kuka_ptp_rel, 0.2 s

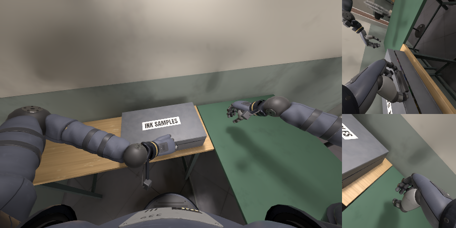R joints 55 73 -73 110 61 -43 23, 512 -319 147, 0 0 -100, 93 36 0, 20, tips 15 29 124, 21 65 125, 4 64 125, -13 65 121, -28 66 109. L joints 71 35 -115 133 6 -60 35, 371 24 114, 50 10 -86, -20 98 0, 44, tips 15 -7 125, 15 -87 125, 6 -45 62, -10 -43 56, -22 -42 51. Torso joints 812. Base. Head 0 52. Camera 126 -1 676, 62 0 -79, 0 -100 0

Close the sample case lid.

R: PTP_REL {A1 -0.01, A2 0.05, A3 0.00, A4 0.04, A5 0.00, A6 0.03, A7 0.00}
R: GRIP(20.6)
L: PTP_REL {A1 -0.95, A2 -0.03, A3 -0.17, A4 -0.65, A5 -0.71, A6 0.51, A7 0.17}
L: GRIP(28.7)
